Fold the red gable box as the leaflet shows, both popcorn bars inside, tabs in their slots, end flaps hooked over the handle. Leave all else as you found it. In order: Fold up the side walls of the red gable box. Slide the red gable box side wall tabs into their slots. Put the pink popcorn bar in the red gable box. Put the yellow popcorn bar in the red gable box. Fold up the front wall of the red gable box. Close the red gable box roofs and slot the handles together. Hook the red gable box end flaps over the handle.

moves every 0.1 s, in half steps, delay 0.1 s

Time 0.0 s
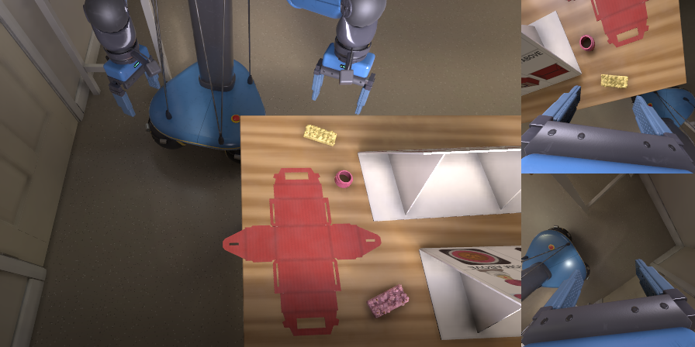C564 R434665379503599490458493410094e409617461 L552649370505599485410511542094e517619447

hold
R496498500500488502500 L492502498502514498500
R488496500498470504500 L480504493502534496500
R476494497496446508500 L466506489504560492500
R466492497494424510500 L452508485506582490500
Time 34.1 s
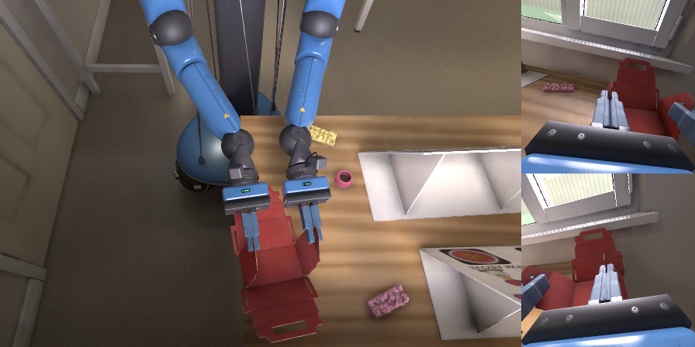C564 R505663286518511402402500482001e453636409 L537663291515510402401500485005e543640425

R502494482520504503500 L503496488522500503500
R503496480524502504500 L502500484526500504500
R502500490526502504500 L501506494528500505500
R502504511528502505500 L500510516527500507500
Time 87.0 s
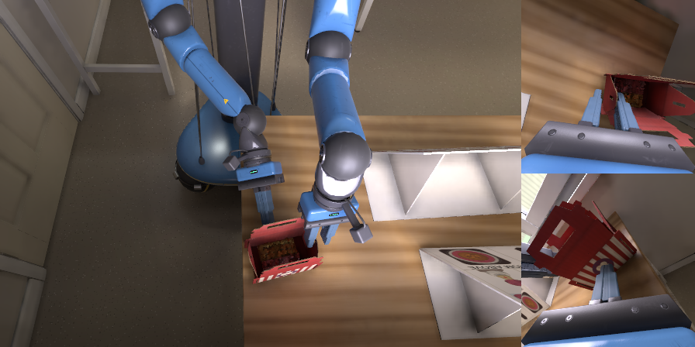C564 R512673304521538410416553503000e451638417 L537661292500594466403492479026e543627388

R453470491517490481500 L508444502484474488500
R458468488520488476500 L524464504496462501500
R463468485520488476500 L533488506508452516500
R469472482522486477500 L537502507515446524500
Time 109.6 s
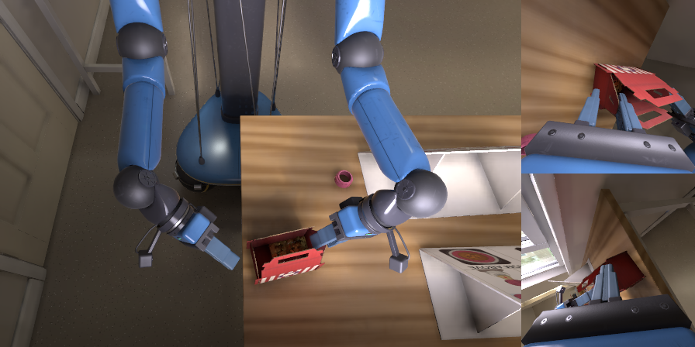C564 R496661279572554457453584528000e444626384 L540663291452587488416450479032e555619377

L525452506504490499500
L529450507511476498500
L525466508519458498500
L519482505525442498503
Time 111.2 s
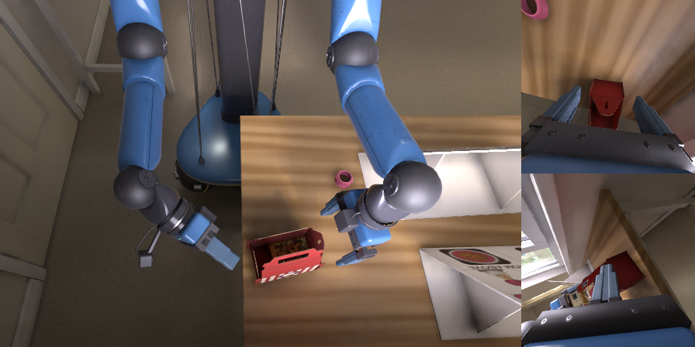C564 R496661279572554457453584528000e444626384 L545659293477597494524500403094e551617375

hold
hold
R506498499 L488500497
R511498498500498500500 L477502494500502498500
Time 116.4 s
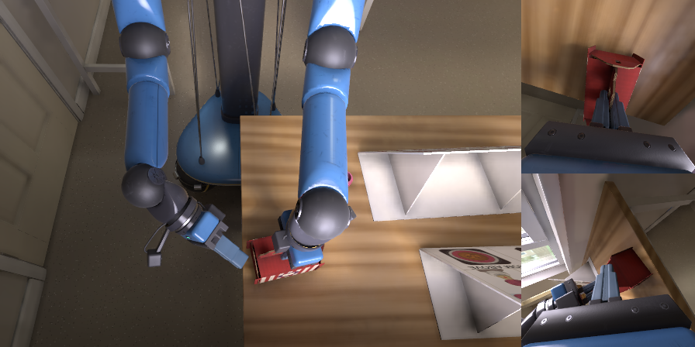C564 R500659279572554457453584528000e445625383 L522667286490599497524500403007e537609367

R516496504 L500500502
R521494505
R526494504 L502500500
R526496504
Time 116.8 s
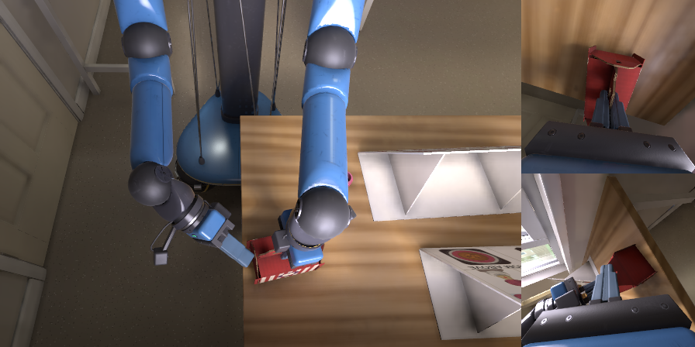C564 R504658280572554457453584528000e446625384 L522667287490599498524500403007e537610367

R522496503
R520498503 L500502500
R520498501
R516498502
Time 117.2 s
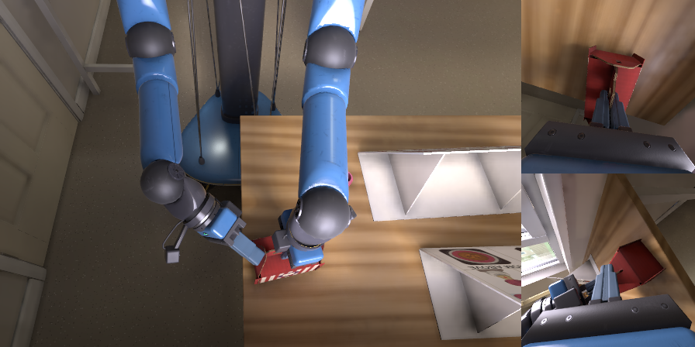C564 R509658281572554457453584528000e448625384 L522667287490599498524500403007e537609367

R512498501
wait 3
R502500500
L498502501500500500525
hold
hold
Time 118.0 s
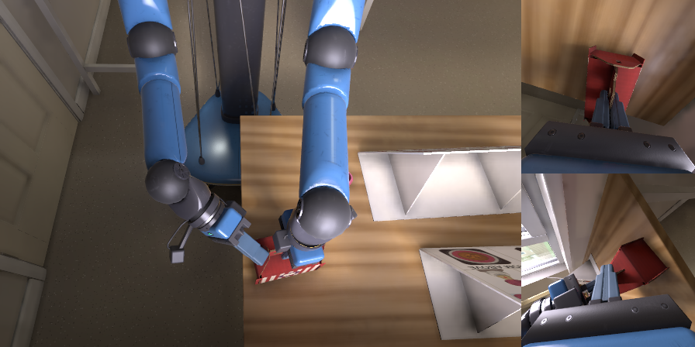C564 R510657281572555457453584528000e449625384 L522667287490599498524500403007e537609367

hold
R500502502
hold
L500498498
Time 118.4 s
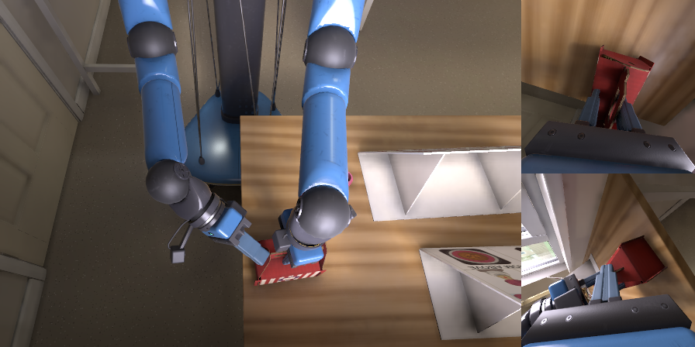C564 R510657281572554457453584528000e449625384 L522667287490599498524500403031e537610367

L500482498498500500500
L502460500496500501504
L509442504491502504500
L519436505486502507500
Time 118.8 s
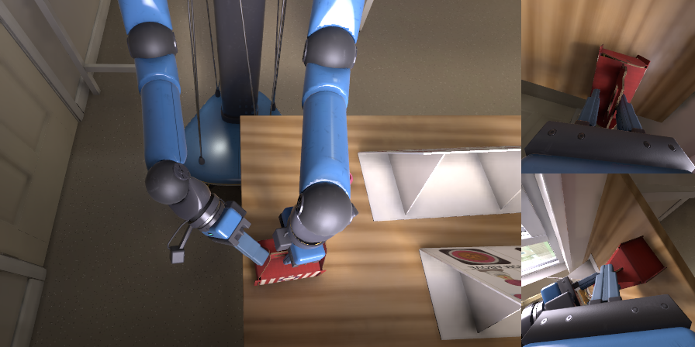C564 R510658281572554457453584528000e449625384 L522663287490599496524499403032e537610368

L529454509479504509500
L539474510472504512493
L545484511470504513500
L548486514470504513472
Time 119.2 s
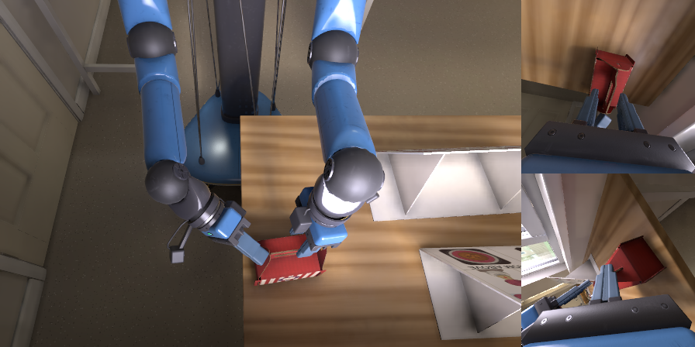C564 R510658281572554457453584528000e449625384 L527653288484597484522487403036e542618376

L556494516470504511500
L562504517472504512467
L550520514479504509500
L533536510486502507500
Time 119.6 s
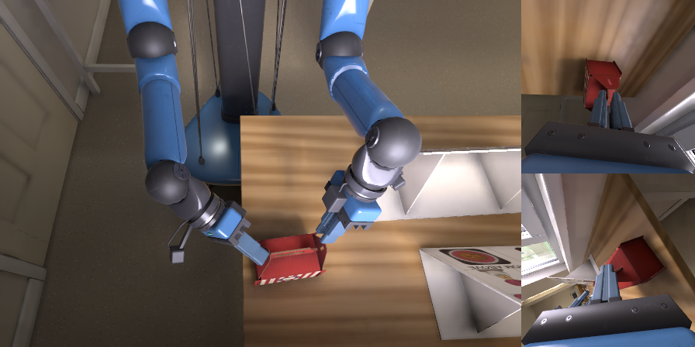C564 R510658281572554457453584528000e449625384 L540651291473588461522466409004e550628389

L517540504491502504500
L508536502494500501500
L503520503
L501506502
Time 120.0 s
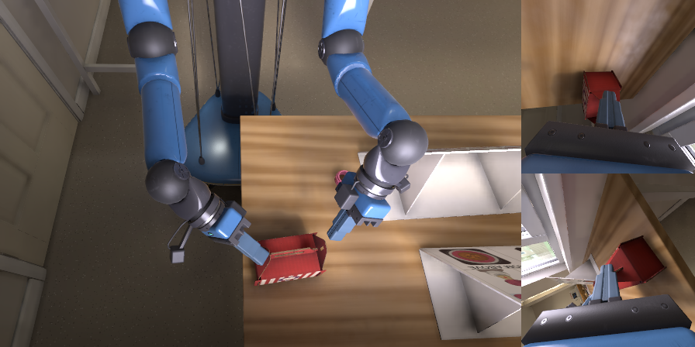C564 R510658281572554457453584528000e449625384 L545659293470584454522459411000e551631396

hold
hold
L495498495500504500500
L491496487500506502500
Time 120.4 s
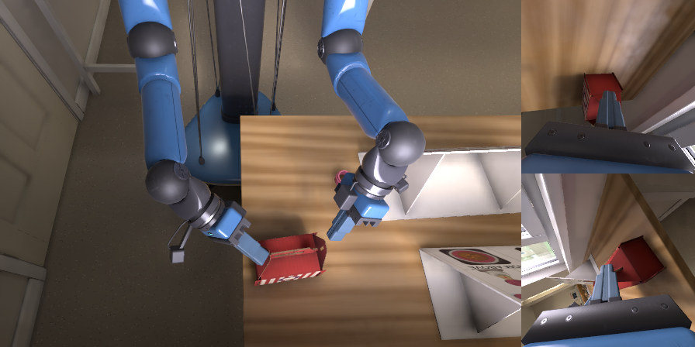C564 R510658281572554457453584528000e449625384 L546660293470584454522459412000e551632396

L488494481500508502500
L485492476500508500500
L482494479500508500500
L481494483500506500500
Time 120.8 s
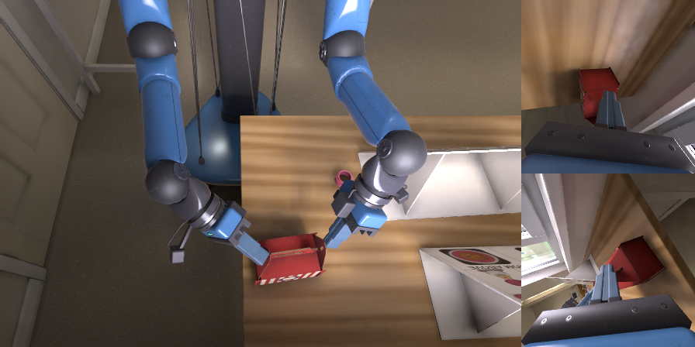C564 R510658281572554457453584528000e449625384 L543659289467583456517459410000e552629392

L481498487
L480500491
L483502494
L485504494
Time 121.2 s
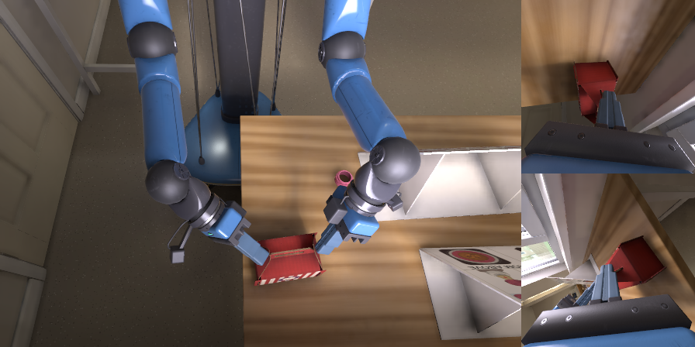C564 R510658281572554457453584528000e449625384 L539658286466583457515459410000e550628389

L488504497
L490504498
hold
hold
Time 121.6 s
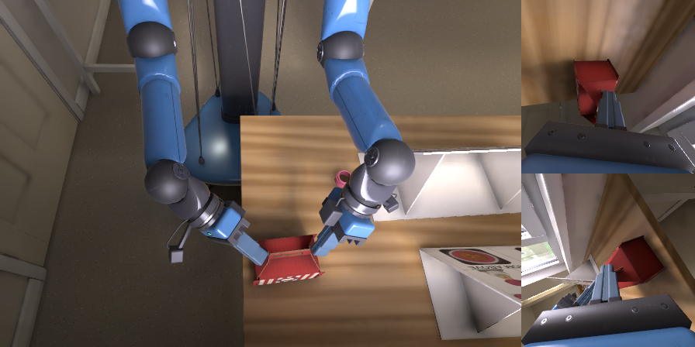C564 R510658281572555457453584528000e449625384 L537659285466583456515459410000e550627388

hold
R488486499 L510490502
R468468503 L524472504
R448450520 L535442500
R441438539500500500540 L537420499500500500540
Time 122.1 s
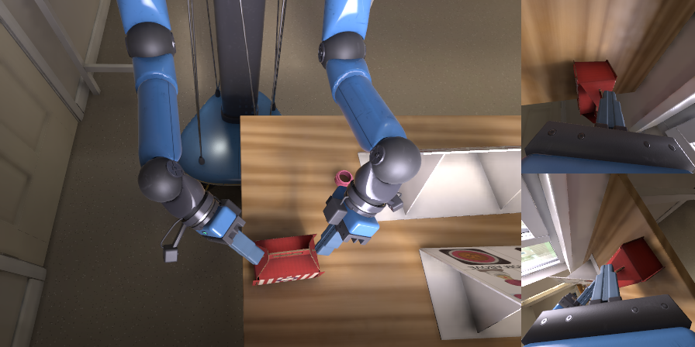C564 R506654281572555457453584528000e448626384 L539656285466583456515459410000e551627388

R448444543500500500540 L531422499500500500540
R463458534500500500540 L521442499500500500540
R479478518500500500540 L511470498500500500540
R493492504500500500540 L505492497502500500540
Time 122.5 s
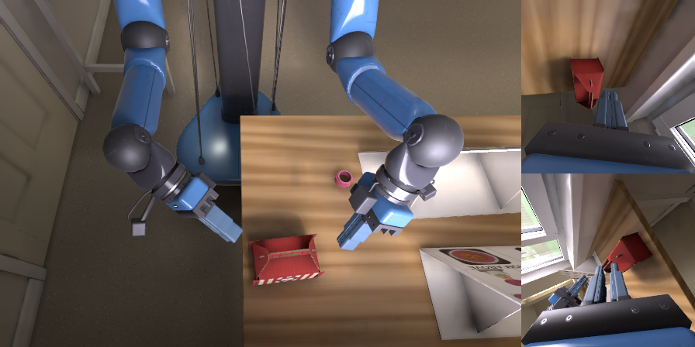C564 R495643289572555457453584528020e443630391 L546641285466583456515459410009e554623383

R500500500502498500540 L500500498502500500540
R500500500502500500540 L500500500500500500540
R500500500500500498530 L500500502500500500540
L500500502500500500527
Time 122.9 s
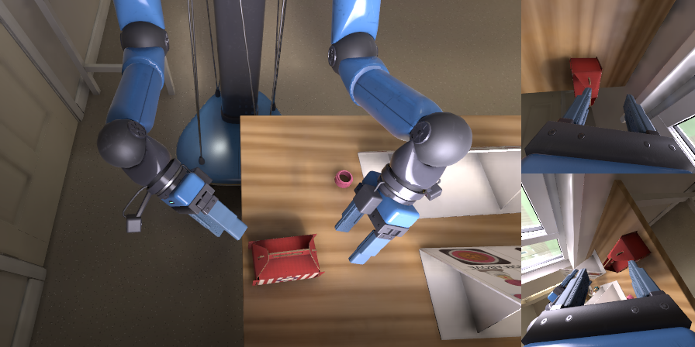C564 R495642289572555457453584528071e443630391 L546640284466583457515460410059e554623382

hold
L500500500
hold
hold
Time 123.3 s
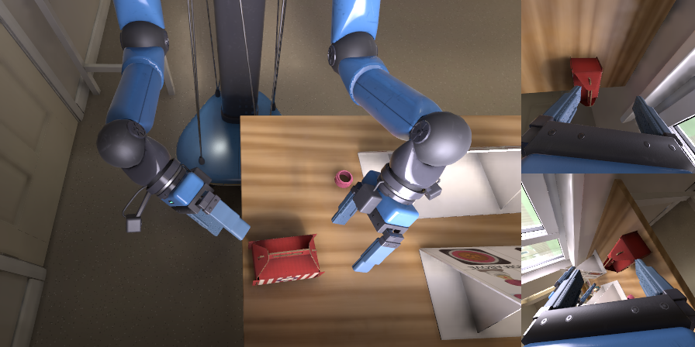C564 R495642290572554457453584528094e443630391 L546640285466583457515459410094e554623382

hold
hold
hold
hold
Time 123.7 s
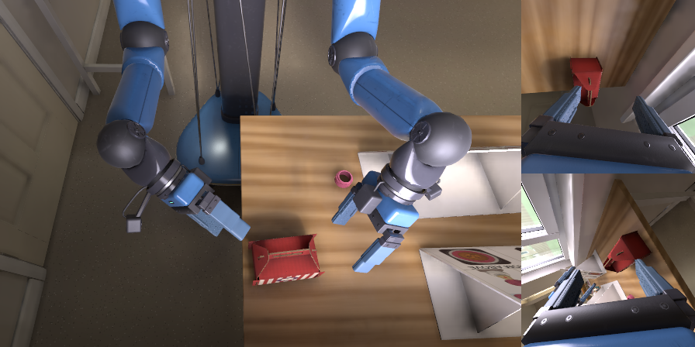C564 R495642290572554457453584528094e443630391 L546640284466583457515460410094e554623382

hold
hold
hold
hold
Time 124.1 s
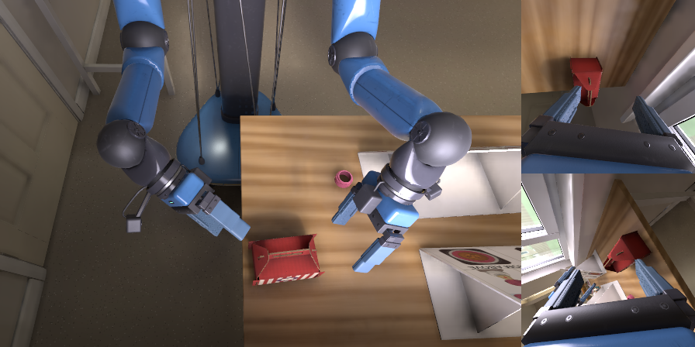C564 R495642290572554457453584528094e443630391 L546640284466583457515460410094e554623382

done
